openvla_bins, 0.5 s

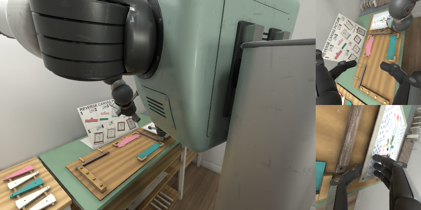R 37 224 1123, 9 48 87, 13 -88 47, 24, tips 0 -22 145, 23 20 147, 0 20 147, -23 20 147. L -147 47 758, -8 37 92, 76 62 -18, 53, tips 0 36 132, 23 -103 129, 0 -34 134, -23 -102 129. Base. Camera 611, 2 -95 -32

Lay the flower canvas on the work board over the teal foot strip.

129 126 135 128 128 128 44 128 130 128 128 126 128 128 126 128 128 126 128 128 128 128 128 128 128 108 128 128 128 128 128 128 128 128 128 128 128 128 128 128 128
